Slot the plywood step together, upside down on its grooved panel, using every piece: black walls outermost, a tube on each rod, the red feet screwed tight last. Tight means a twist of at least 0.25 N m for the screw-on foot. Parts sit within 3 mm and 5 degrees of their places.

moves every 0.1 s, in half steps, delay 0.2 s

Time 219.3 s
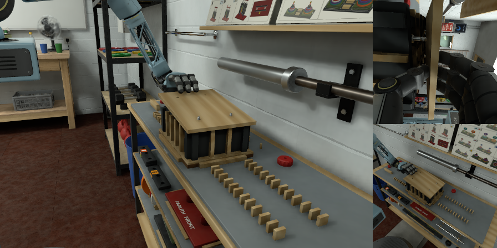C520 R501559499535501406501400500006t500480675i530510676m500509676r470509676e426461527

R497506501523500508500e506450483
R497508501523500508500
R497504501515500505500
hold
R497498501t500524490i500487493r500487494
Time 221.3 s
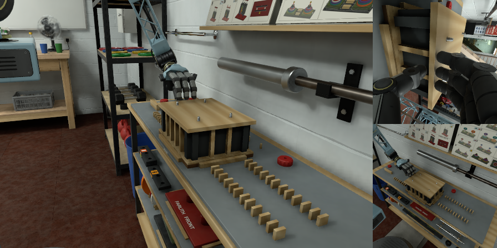C520 R499565506532544416516410459014t500474676i530511675m500511675r470511675e431438518

R483426536501494503500t500492501i500516503m500516503r500516503e474452489
R479430541506476502500t500489501i500516502m500516502r500516502
R473454545509456503500t500488500i500515501m500515501r500515501
R471480549511440506500i500511500m500511500r500511500
R473494545514432509500t500495500r500507500
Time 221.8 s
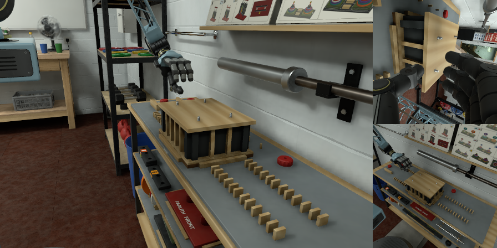C520 R494553517540547421522412458039t500466676i530529678m500528678r470528678e424429517

R474502542516428514500t500499500i500503500e439422469
R475502540519426518500
R476500538520426522500
R479500535521430525500
R483500528519440524500
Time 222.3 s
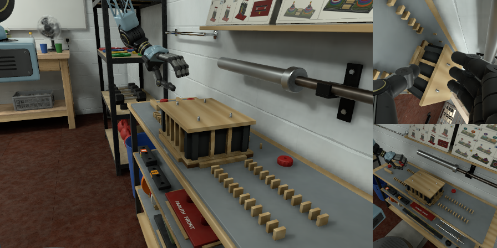C520 R489552530570561463554421471054t500460676i530537678m500537678r470537678e409410510

R485502524515452523500
R488502521514460520500e492466469
R491500520512464519500e494474475
R489498517512466519500e513476471
R493500514510468519500
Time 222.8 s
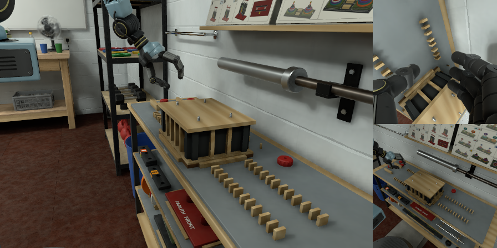C520 R486553538564576503576436491054t500460676i530537678m500537678r470537678e406396499

R495500513509470516500
R495502515509470516500
R493500519508472518500e580486444
R496498518508474518500e575490446
R494498517506474517500e575494446
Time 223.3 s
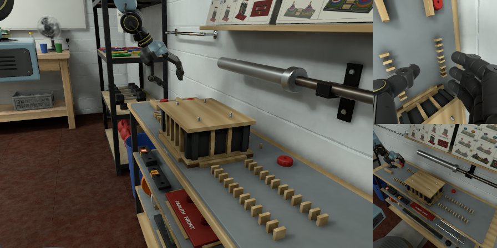C520 R484554543549584525585448509054t500460676i530537678m500537678r470537678e416391490

R495500515507474515500e583500443
R497500514507476515500
R495500519500468513500
R490500535483446505500
R485502548472430500500
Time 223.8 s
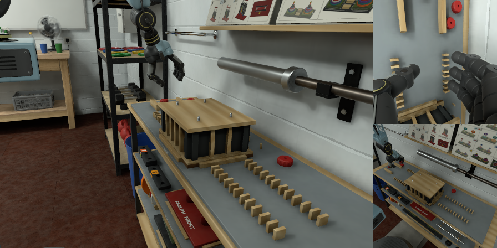C520 R482554548530588538587459526054t500460676i530537678m500537678r470537678e432390477

R480504554464428504500
R478504554461434509500
R478502554459440508500
R482502549459446506500
R483500541463454503500
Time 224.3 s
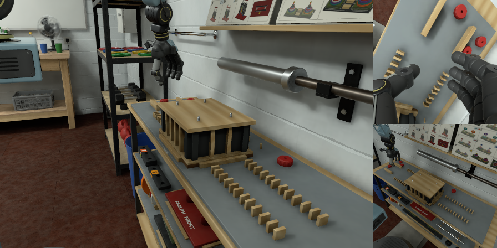C520 R479555559506597523558478578054t500460676i530537678m500537678r470537678e432395484

R490500526470466502500
hold
R507500498496496501500
hold
hold
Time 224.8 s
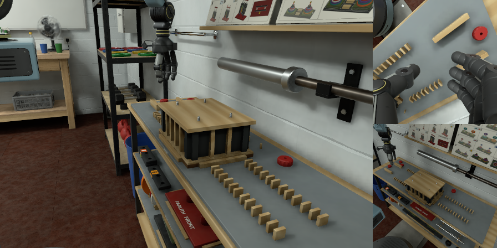C520 R476556566500600500532500595054t500460676i530537678m500537678r470537678e429405497

hold
R492498504500500500500
R492500504
R494502504
hold
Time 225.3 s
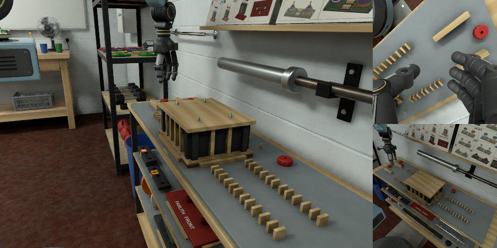C520 R476556566500600500532500595054t500460676i530537678m500537678r470537678e430405497

hold
hold
hold
R497506514500486500500
R495516530500470500500
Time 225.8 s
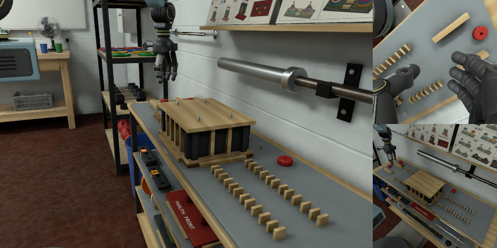C520 R475556566500600500532500595054t500460676i530537678m500537678r470537678e430405497

R492530550500450500500
R493536561501434498500
R490544573501422498500
R490548579500416500500
R489552583500414500500
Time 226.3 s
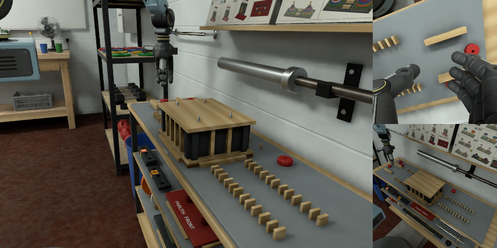C520 R474563577500600500493500600054t500460676i530537678m500537678r470537678e434413501

R491550582503416499500
R491546578503420499500
R492540569502428501500
R493532555502442501500
R494524540503458499500
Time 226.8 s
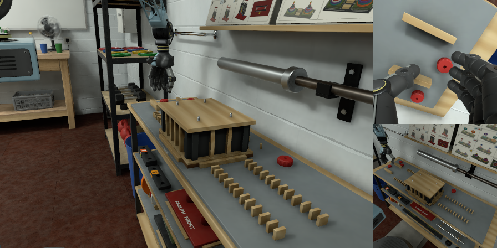C520 R472576598500600499427501569054t500460676i530537678m500537678r470537678e442434510

R496510522503478499500
hold
hold
hold
hold
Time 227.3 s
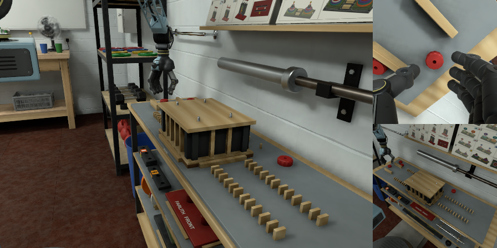C520 R472580605500600500412500548054t500460676i530537678m500537678r470537678e444445513

hold
R499498497
R501498496
R503498497
hold
hold
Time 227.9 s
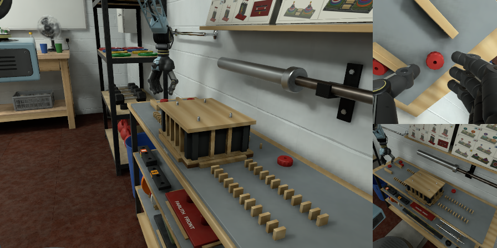C520 R472580604500600500413500549054t500460676i530537678m500537678r470537678e444444513

hold
R496514501500498500500
R496530501
R496542501
R497538501501500498500
R497534501
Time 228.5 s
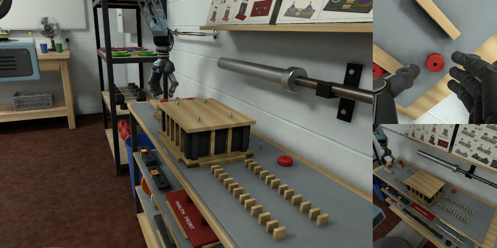C520 R472584604500600500412500548054t500460676i530537678m500537678r470537678e445446514

R497530501
R498518499
hold
hold
Rt500502500i500498500m500499500r500498500
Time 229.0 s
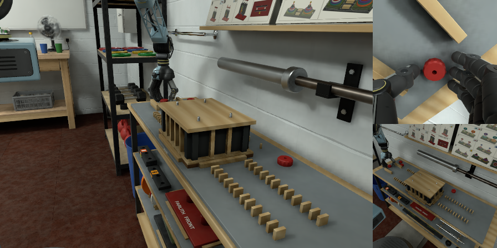C520 R472592605500600500412500548054t500460676i530537678m500537678r470537678e445452516

Rt500506500i500495500m500495500r500495500
Rt500509500i500491500m500492500r500492500
R498498499t500506500i500495500m500495500r500495500
Rt500506500i500495500m500495500r500495500
Rt500501500i500499500m500499500r500500501
Rt500509497i500496499m500496499r500497499
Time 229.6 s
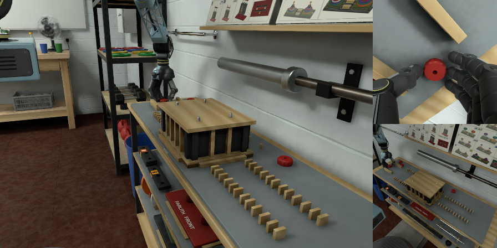C520 R472591605500600500412500548042t500467676i530531678m500532678r470531678e445452516

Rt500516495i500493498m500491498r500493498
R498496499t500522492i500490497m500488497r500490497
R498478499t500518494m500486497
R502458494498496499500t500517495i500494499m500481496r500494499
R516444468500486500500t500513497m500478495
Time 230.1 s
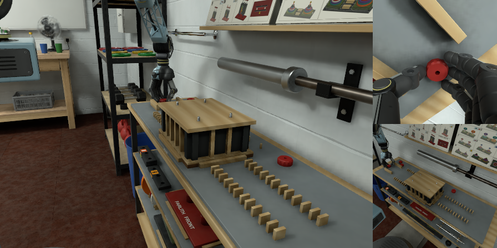C520 R472591605500600500412500548038t500474674i530522676m500535679r470523676e445452516

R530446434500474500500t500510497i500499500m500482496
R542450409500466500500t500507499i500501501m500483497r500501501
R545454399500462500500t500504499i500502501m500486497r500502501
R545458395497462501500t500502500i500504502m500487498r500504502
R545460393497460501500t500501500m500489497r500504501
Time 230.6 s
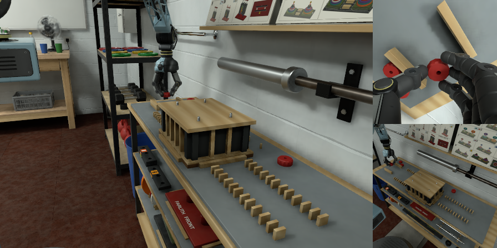C520 R478579591501600500405501530036t500476675i530519676m500535679r470519676e450438507

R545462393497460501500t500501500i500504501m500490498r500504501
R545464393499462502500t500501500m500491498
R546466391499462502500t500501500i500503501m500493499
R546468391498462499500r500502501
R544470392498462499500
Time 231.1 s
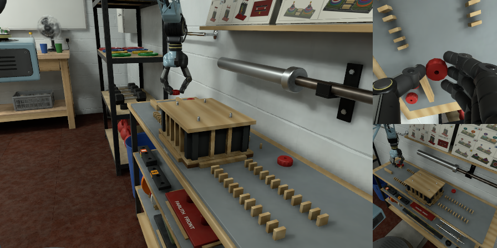C520 R490570564500600500400500496037t500472676i530523677m500532679r470524677e461422486

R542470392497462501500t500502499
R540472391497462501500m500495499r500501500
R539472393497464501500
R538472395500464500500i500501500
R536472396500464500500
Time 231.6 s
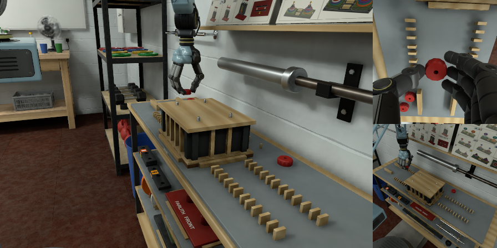C520 R502563535500600500407500462038t500471676i530525678m500531679r470526678e469411463

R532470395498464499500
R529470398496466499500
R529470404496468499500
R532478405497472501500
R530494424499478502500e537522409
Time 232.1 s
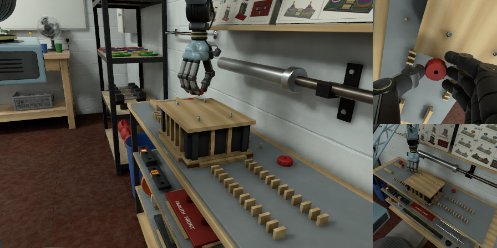C520 R512556508501600500424501435038t500471676i530525678m500531679r470526678e471402441

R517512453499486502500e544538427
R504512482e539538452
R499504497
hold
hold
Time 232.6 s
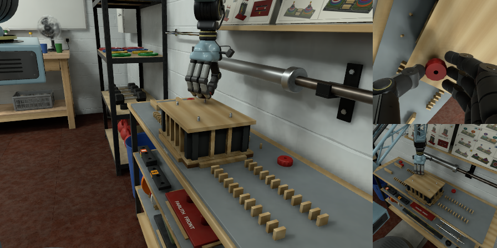C520 R518556494499600500434500425038t500471676i530525678m500531679r470526678e474403425

hold
hold
hold
R497500503
hold
hold
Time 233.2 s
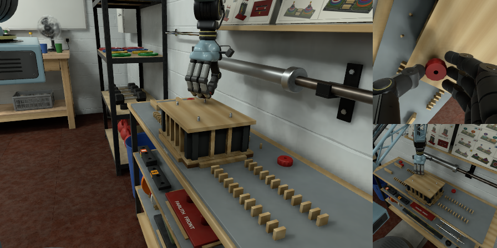C520 R518556494500600500434500425038t500471676i530525678m500531679r470526678e475403425

hold
R497500503500498500500
R496504505501498503500
R496508505
R497512501
R497514501
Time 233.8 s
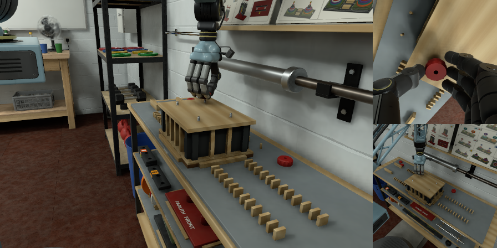C520 R518557495498600500434499425038t500471676i530525678m500531679r470526678e475403425

R497514501
hold
hold
hold
R497500503
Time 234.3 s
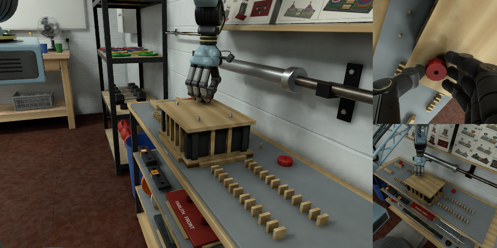C520 R518560495498600500434499425038t500471676i530525678m500532679r470526678e477406425

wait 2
R497500501501542498500
R498500499501582498500
R496498501500604500500
R496500499500608500500
R496500499500608500500m500494499
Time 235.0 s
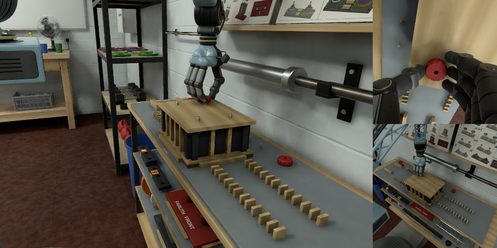C520 R518560495499600501412500453037t500471676i530525678m500532679r470526678e475403429

R496500499498608499500i500499500
R496500499498608499500r500499500
R496498499500608500500
R494500500500610500500
R494500500500612500500
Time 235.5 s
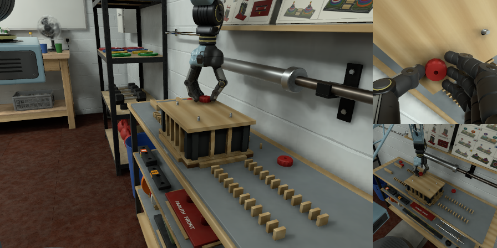C520 R518560494500600501411499546037t500471676i530525678m500531679r470526678e467398440

R494500500498612499500
R492498499500612500500i500501500m500495499r500501500
R491500501500612500500
R491500501500614500500e491514543
R490500503497614501500
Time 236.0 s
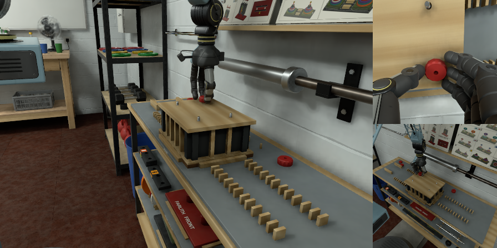C520 R517560494501600501491499600038t500471676i530525678m500531679r470525678e459395453

R492498504497614501500
R492500504500612500500i500499500r500499500
R492500504500612500500
R492500504500612500500t500503500
R493500506497614501500
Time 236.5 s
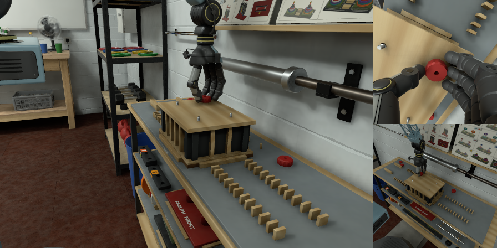C520 R517560494501600500580499561038t500471676i530525678m500532679r470526678e450395467

R493500506497614501500
R494500504499612502500i500501500r500501500
R496500505500610500500
R496500505500608500500t500501500e500538547
R496502505497608501500
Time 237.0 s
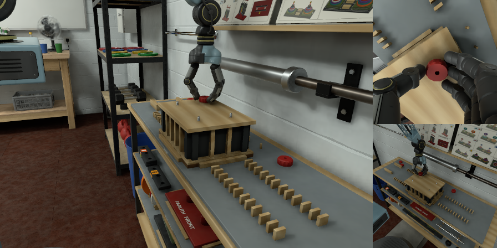C520 R517560495500600499594500465038t500472676i530525678m500533679r470525678e442398479

R496500505499608502500
R495502502499606502500
R495502502500604500500
R495502502498604499500t500501499
R497500503499604502500m500494499
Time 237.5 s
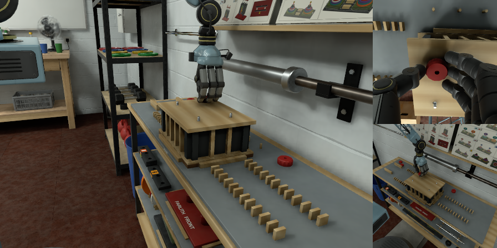C520 R518560495499600500525500403038t500472677i530526678m500533679r470526678e435403492

R497502503499602502500
R497500501500600500500e509548533
R496502501500598500500
R496502501500598500500
R496502501499598502500m500495499
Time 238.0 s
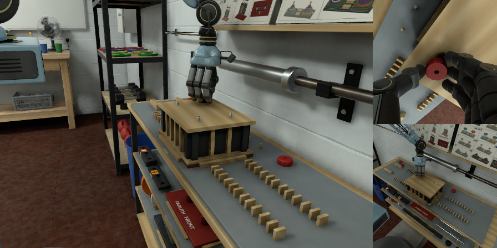C520 R518560495499600500439500421038t500471676i530526678m500532679r470526678e429411502

R497500501499578502500t500501500m500498500
R496500501499546502500t500501500m500501500
R498500499500520500500t500500499i500501500r500501500
Rt500499500m500502500
Ri500502500m500502500r500502500
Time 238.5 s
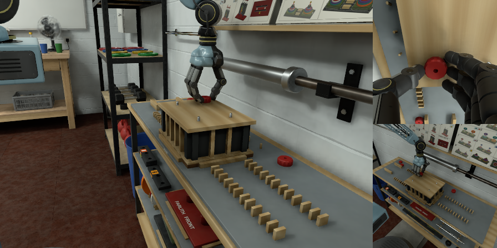C520 R518560495499600501404499474039t500470676i530526678m500532679r470526678e425417509

Rt500499500i500503500m500503500r500503500
Rt500494500i500507500m500505500r500507500
Rt500491499i500509500m500506499r500508500
Rm500503499
R504502495t500496500i500504500m500500499
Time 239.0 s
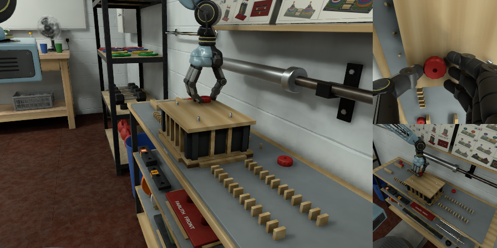C520 R517560495499600501403499475047t500466676i530531678m500537679r470531678e426418509

R507502494t500499500m500498500
Rt500501500m500498500
hold
hold
hold
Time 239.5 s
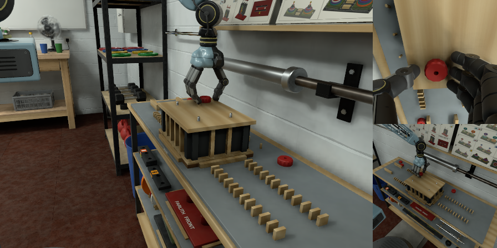C520 R519561494499600501403499475053t500461676i530536678m500537678r470536678e429419508

hold
hold
hold
R492496504
R490494505
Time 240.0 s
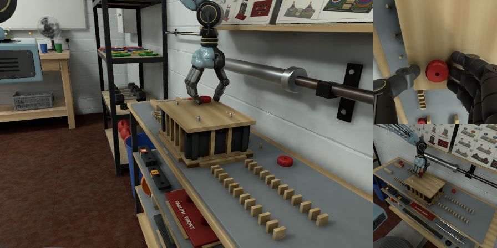C520 R519561494499600501403499475052t500461676i530536678m500537678r470536678e428418508

R489494507
R489494507e509512505
Re511514504
hold
hold
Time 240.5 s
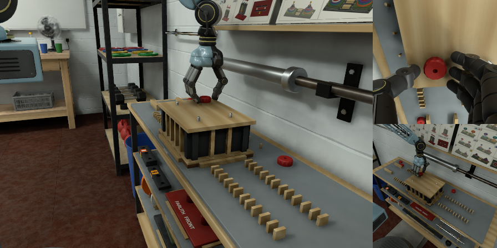C520 R518560495499600501403499475052t500461676i530536678m500537678r470536678e426418509

hold
R501500498500462500500t500499500i500502500m500501500r500502500
R501500498500424500500
R503498497500404500500
R505498498500402500500
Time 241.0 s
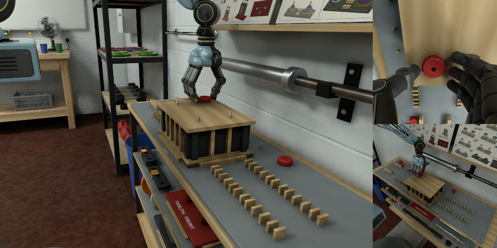C520 R517560495499600501409500459053t500461676i530537678m500537678r470537678e427418509

R503498499500400500500
R495498502501400498500e523474466
R493496502501400498500
R492494505501398498500
R492494505500396500500
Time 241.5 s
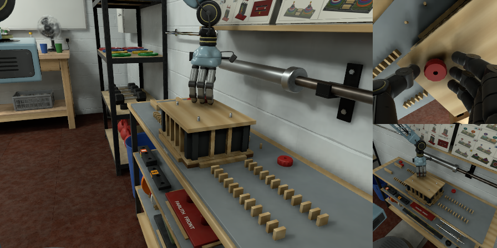C520 R518561494499600500474499403054t500460676i530538678m500538678r470538678e433410499

R490494505500396500500
R490496505500396500500
R490494505501396498500
R490494503501394498500
R492494504501394498500e551496448
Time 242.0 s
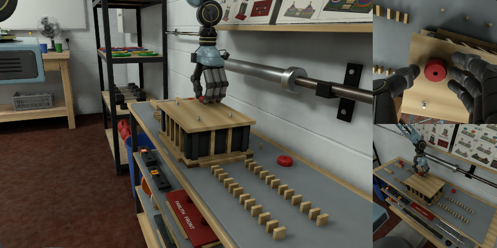C520 R518561494499600499562500421054t500460676i530538678m500538678r470538678e438402489

R495496502500392500500
R496498501500392500500
R498498499500390500500
R498498499500388500500
R499498502500386500500
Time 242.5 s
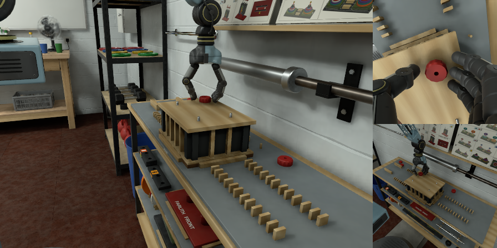C520 R517560495500600499600500506054t500460676i530538678m500538678r470538678e444397478

R497498501500386500500
R496498501500386500500
R496498501500388500500
R496498501500388500500
R497498501500386500500
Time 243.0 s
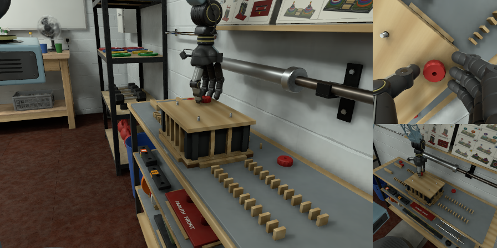C520 R517560495501600500547500588054t500460676i530538678m500538678r470538678e452395465

R497498501500386500500
R497498501500386500500e557522438
R496498501500386500500
R496498501498386499500
R496500499498388499500
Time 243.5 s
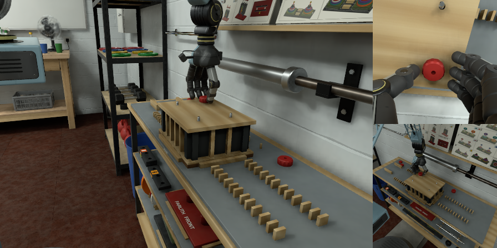C520 R517560495500600501449500586054t500460676i530538678m500538678r470538678e460395452

R497500501500390500500
R497498501500390500500
R497498501500390500500
R495498502500392500500i500499500m500499500r500499500
R497500503500394500500t500504500i500495500m500495500r500495500
